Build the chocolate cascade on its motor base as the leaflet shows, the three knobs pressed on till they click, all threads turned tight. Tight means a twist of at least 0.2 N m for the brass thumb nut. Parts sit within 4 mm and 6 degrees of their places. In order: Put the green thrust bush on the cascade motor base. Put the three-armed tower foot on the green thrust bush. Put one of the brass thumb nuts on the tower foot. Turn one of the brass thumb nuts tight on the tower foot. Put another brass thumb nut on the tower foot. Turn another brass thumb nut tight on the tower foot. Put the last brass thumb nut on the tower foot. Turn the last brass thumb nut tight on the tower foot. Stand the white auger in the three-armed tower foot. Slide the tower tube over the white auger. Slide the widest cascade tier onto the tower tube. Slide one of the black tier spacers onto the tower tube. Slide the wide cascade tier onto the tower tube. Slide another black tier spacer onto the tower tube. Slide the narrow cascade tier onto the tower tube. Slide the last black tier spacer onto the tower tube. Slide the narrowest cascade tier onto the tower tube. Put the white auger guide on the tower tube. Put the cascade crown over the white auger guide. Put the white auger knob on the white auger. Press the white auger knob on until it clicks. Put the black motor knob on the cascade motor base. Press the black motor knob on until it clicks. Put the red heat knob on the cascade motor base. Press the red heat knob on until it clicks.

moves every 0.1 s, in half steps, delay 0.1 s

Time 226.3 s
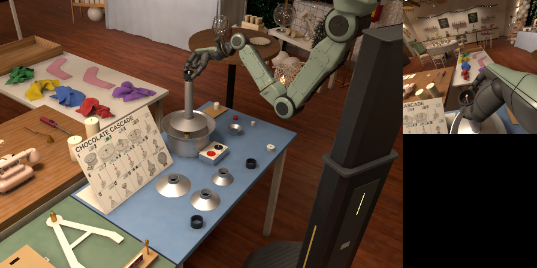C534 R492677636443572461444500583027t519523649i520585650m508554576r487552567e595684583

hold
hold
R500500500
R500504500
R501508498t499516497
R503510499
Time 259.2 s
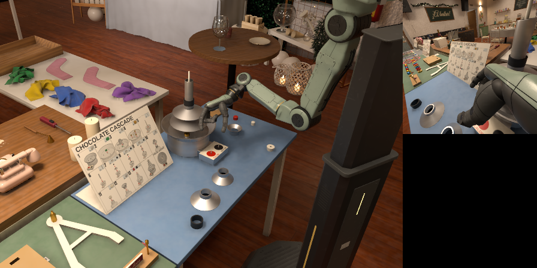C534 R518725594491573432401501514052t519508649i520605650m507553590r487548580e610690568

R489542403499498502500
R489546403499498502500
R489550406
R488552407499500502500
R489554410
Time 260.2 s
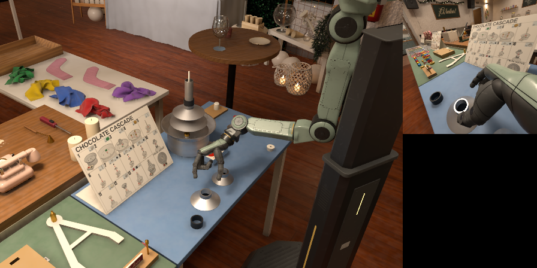C534 R513751545493572431401500511052t519508649i520605650m507553590r487548580e624692554

R498510492
hold
R499500502
hold
R499506497t500503500i500497500
R498518492t500505500i500495500
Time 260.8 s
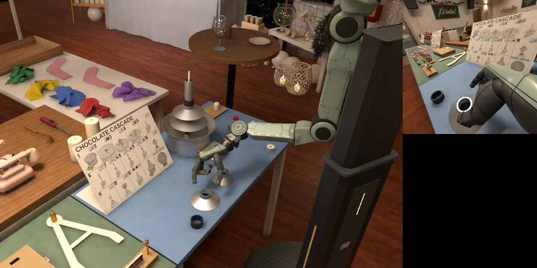C534 R512755543492572431401500511052t519508649i520605650m507553590r487548580e624692554

R496530488
R496538485t500504500i500495500
R497538486t500504500i500495500
R501532488t500504500i500495500
R501520491t500504500i500495500
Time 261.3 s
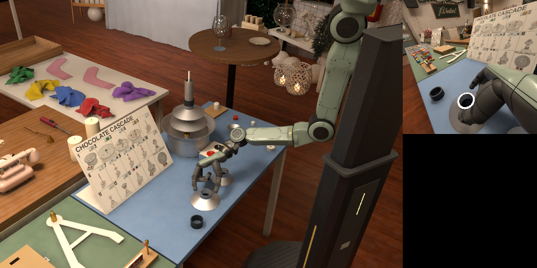C534 R511763539492572431401500511041t519514649i520597650m507553590r487548580e622692555

Rt500504500i500495500
Rt500504500i500495500
Rt500504500i500495500
Rt500504500i499495500
Rt500504500i499495500
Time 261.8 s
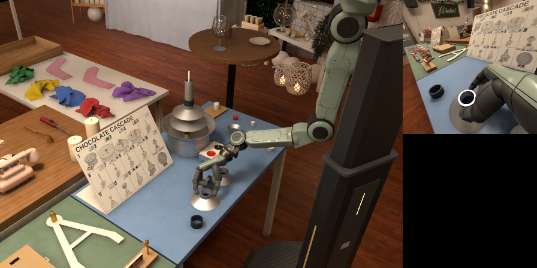C534 R511765538492572431401500511032t519520649i520589650m508553590r487548580e622692555

Rt500504500i500495500
Ri501495499
Rt501512498i502487497m500500497r500501497
Rt502521496i503479495m500500496r500500496
R500500500t502523495i503478495
Rt502524495i503476494m500500496r500500497
Rm500500496r500500497
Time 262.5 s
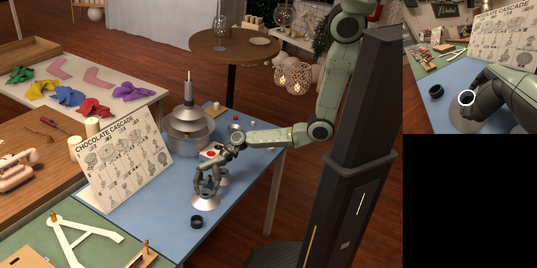C534 R512765538492572431401500511027t519523649i520586650m508553586r487548576e622692555

R499492502m500500496r500500497
R498480503m500500496r500501497
R495466514m500500496r500501497
R491454528
R485440543m500501497r500501497
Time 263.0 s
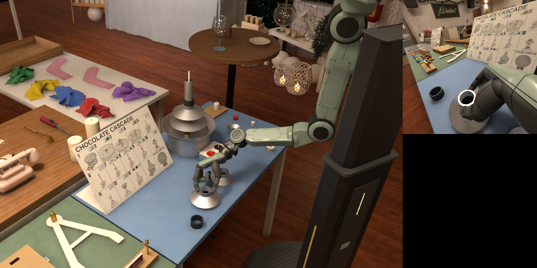C534 R511761540492572431401500511027t519523649i520585650m508553579r487549571e622692555

R481428557
R479420563
R476416564m500500499r500502499
R476414564
R477412562
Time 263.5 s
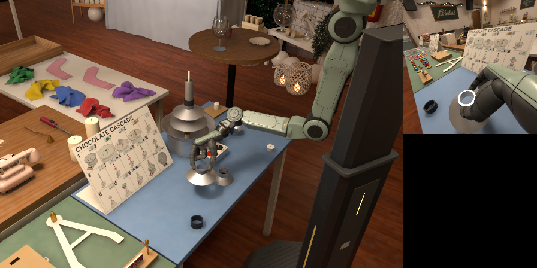C534 R505739556492572431401500512027t519523649i520585650m508554576r487551568e616692558

R478412560
R478412560
R478410557
R479408556
R480408554
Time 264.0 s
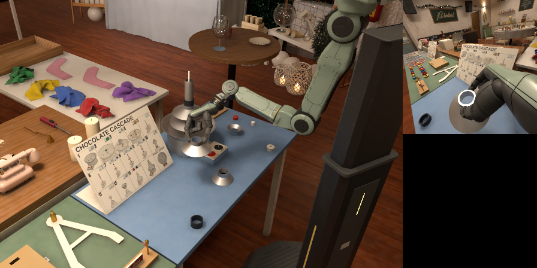C534 R500718571492572431401500512027t519523649i520585650m508554576r487552568e607690565

R480408554
R481406553
R481406553
R483408554
R486408553
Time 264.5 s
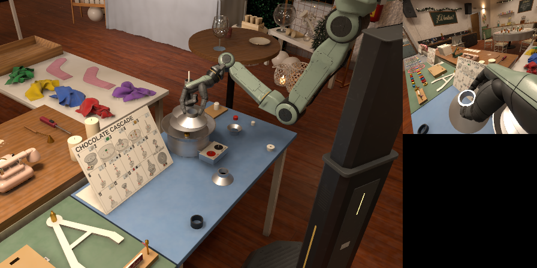C534 R494690587492572431401500511027t519523649i520585650m508554576r487552568e591684580

R486410556
R487412561
R488418567
R490426575
R493436585
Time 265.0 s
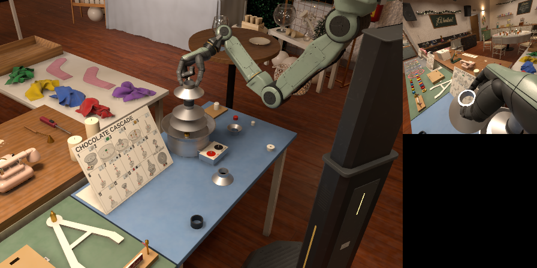C534 R491666604492572431401500511027t519523649i520585650m508554576r487552568e578672596

R496450594
R498468598
R502482596
R502498582
R504512558
